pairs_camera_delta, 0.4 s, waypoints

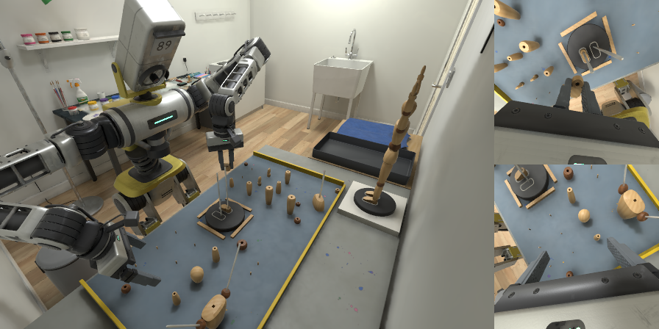R -238 229 568, 42 56 71, 57 45 -69, 110. L -68 3 807, 2 83 55, -97 15 -20, 20. Base. Camera 643, -2 -83 -55

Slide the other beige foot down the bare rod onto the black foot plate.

R: position x=+0 y=-1 z=+0 rotation rx=+0.2 ry=-0.4 rz=-0.1 | L: position x=-55 y=-9 z=-45 rotation rx=-0.6 ry=-21.5 rz=-13.8 grip=-19 | base forward=+0 left=+0 turn_left=+0.0
